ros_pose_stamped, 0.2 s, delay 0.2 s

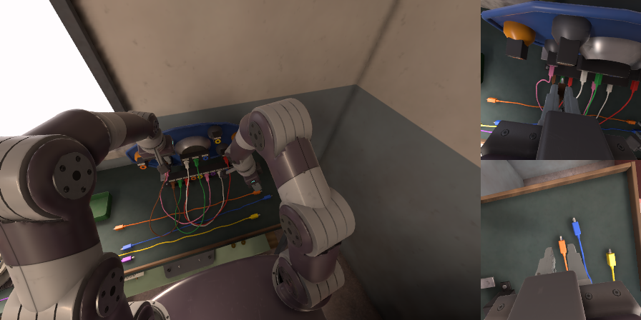R 407 -208 64, -1 -34 -94, -100 1 1, 25. L 514 103 202, 35 1 -94, 0 -100 -1, 12. Base. Camera 17 -23 695, 64 -19 -75, -29 -96 0
right_pose: {position: {x: 0.4074, y: -0.2084, z: 0.0645}, orientation: {x: 0.692, y: -0.701, z: 0.118, w: 0.124}}
right_gripper: {position: 0.0246}
left_pose: {position: {x: 0.5144, y: 0.1026, z: 0.2017}, orientation: {x: -0.984, y: 0.001, z: -0.177, w: 0.003}}
left_gripper: {position: 0.0117}
base: {forward: 0.0000, left: 0.0000, turn_left: 0.000}

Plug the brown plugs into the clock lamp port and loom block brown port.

right_pose: {position: {x: 0.4076, y: -0.2083, z: 0.0644}, orientation: {x: 0.692, y: -0.700, z: 0.119, w: 0.126}}
left_pose: {position: {x: 0.5244, y: 0.1039, z: 0.2027}, orientation: {x: -0.984, y: 0.001, z: -0.176, w: 0.003}}
left_gripper: {position: 0.0000}
base: {forward: 0.0001, left: 0.0000, turn_left: 0.000}
